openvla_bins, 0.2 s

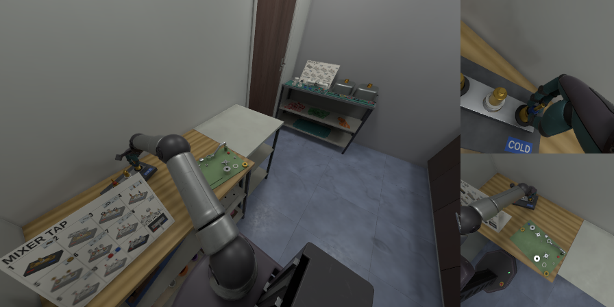R -543 58 914, -6 72 69, -87 -38 32, 8, tips 16 34 123, 27 57 126, 6 56 124, -10 43 56, -22 42 51. Base. Camera 756, 0 -73 -68

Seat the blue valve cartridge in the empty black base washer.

128 128 128 128 128 128 67 128 122 129 128 135 127 128 135 128 128 127 131 128 127 129 128 128 128
